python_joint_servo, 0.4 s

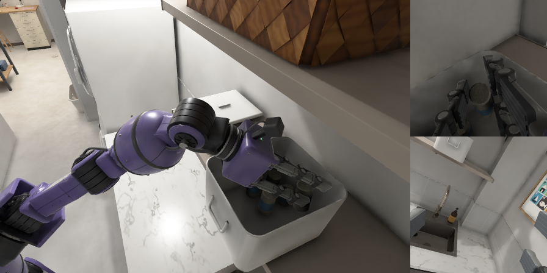R joints 47 76 72 134 -70 92 17, 298 -270 20, 83 55 -8, 55 -78 28, 128. L joints 142 51 -75 22 -107 69 17, 824 340 133, 87 19 -46, 24 -97 6, 27. Torso joints 493. Camera 733 18 476, -26 72 -65, 94 35 1
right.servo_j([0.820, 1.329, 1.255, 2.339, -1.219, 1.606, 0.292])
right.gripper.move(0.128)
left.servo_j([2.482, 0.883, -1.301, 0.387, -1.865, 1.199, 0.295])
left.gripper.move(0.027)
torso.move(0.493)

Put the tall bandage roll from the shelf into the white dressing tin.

right.servo_j([0.820, 1.328, 1.255, 2.339, -1.219, 1.606, 0.291])
left.servo_j([2.455, 0.879, -1.297, 0.393, -1.836, 1.280, 0.291])
left.gripper.move(0.026)
